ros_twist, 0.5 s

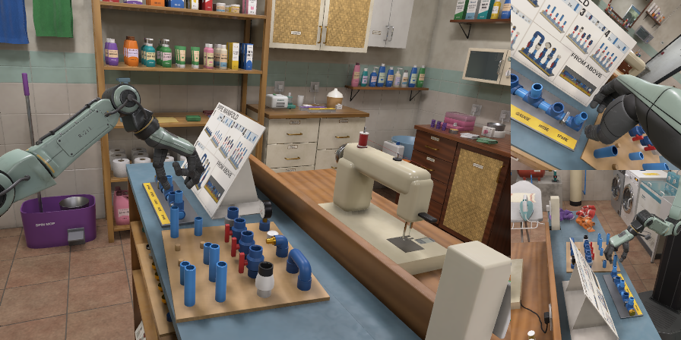R 607 -112 121, 5 -2 -100, 78 -62 6, 39, tips 19 27 148, 31 85 150, 8 85 150, -13 49 80. Camera -170 -747 500, 84 44 -32, 48 -88 6

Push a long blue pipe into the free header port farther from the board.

twist: {linear: {x: -0.113, y: -0.080, z: 0.012}, angular: {x: -0.01, y: 0.02, z: -0.14}}
gripper: {position: 0.040}
thumb: {thumb_x: 0.000, thumb_y: 0.000, thumb_z: 0.000}
index: {index_x: 0.000, index_y: 0.000, index_z: 0.000}
middle: {middle_x: 0.000, middle_y: 0.000, middle_z: 0.000}
ring: {ring_x: 0.000, ring_y: 0.000, ring_z: 0.000}
